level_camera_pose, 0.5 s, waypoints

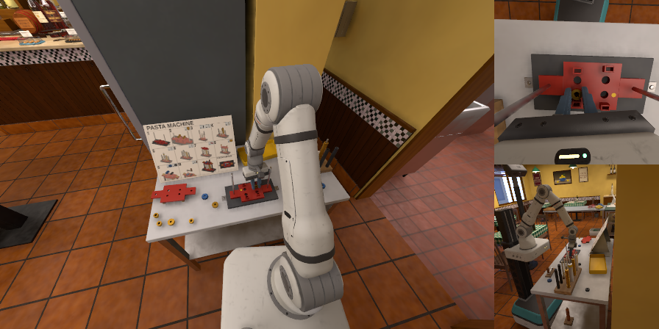R 44 681 463, 6 98 -18, -94 0 -33, 20. Base. Camera 721, 0 75 66, 100 0 0
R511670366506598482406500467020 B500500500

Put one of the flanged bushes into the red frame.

R511669366506598481406500467035
